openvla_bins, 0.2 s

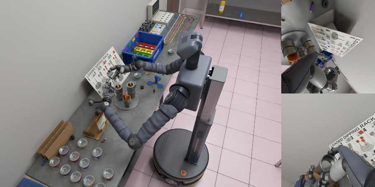R -204 -131 1494, -60 70 -39, -79 -44 43, 56, tips 14 10 125, 23 81 125, 6 82 125, -10 43 56, -22 42 51. L -234 -81 1485, 7 -98 21, 2 -21 -98, 79, tips 15 0 124, 24 -94 125, 6 -94 126, -10 -40 66, -21 -39 59. Base. Camera 1305, -4 -67 -74

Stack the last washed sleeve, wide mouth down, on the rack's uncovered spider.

128 128 128 128 128 128 109 128 128 128 128 128 128 128 128 128 128 128 128 128 128 128 137 114 131 127 127 129 187 128 122 129 128 131 129 128 131 128 128 128 127 128 128 128 128 128 128
